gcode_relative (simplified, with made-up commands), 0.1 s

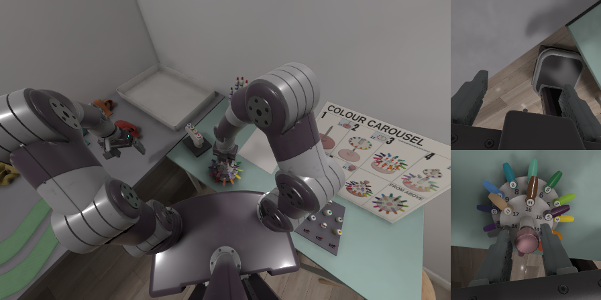R 310 -52 125, 0 0 -100, -42 -91 0, 38. L 379 352 183, 1 0 -100, 0 -100 0, 94. Base. Camera 8 -8 748, 50 -7 -86, -14 -99 0

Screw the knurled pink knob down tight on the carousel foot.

T1 G91 G1 X0.1 Y0.1 Z0.4 A0.2 B0.0 C10.0 S37.5
